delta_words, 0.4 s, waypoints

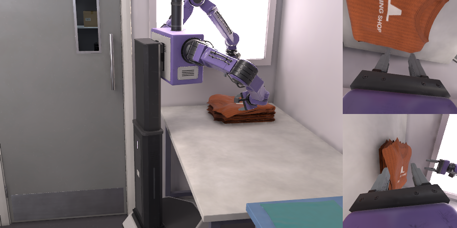R 369 590 1981, -30 40 87, -29 -90 31, 59. L 361 513 2324, 0 100 1, -99 0 -16, 50. Base. Camera 744, 0 31 95, 100 -1 0

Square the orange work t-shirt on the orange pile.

R left 1 down 48 near 7 tipaway 8 cw 13 tipleft 12 L right 0 B500500500
